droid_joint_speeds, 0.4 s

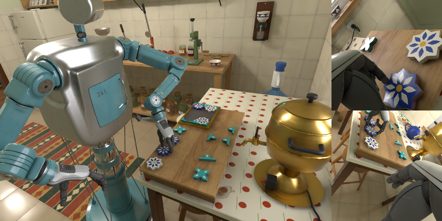R joints -16 43 34 126 82 -91 -45, 307 -369 196, 0 0 -100, 57 82 0, 96, tips 15 -12 123, 21 106 124, 4 106 125. L joints 72 28 -109 118 18 -67 85, 385 33 87, 0 0 -100, -90 44 0, 31, tips 15 -14 124, 15 -77 125, 6 -44 72. Torso joints 340. Base. Camera 750 -607 694, -42 77 -48, 89 45 -8

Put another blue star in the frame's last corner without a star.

[0.00, 0.00, 0.00, 0.00, 0.00, 0.00, 0.00, 0.00, 0.000, 0.000, 0.000, 0.000, 0.000, 0.000, 0.000, 0.000, 0.000, 0.05, 0.03, 0.03, 0.08, 0.06, -0.04, -0.02, 0.84, 0.001, -0.011, -0.001, 0.003, 0.012, -0.003, 0.000, 0.000, -0.007, 0.000, 0.000, 0.000, 0.000]
